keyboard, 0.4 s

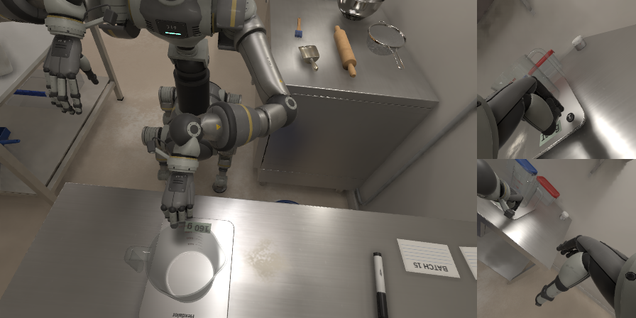R -305 385 442, 0 100 0, -6 0 -100, 81, tips 13 -10 103, 18 89 104, 3 90 105, -11 90 102, -24 88 86. L -101 537 221, -3 95 -32, 6 32 94, 0, tips 17 -37 67, 15 -39 104, 5 -36 62, -8 -34 56, -19 -32 50. Camera 1488, 7 80 60, 100 -8 0

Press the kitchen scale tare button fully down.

L> d1 f10
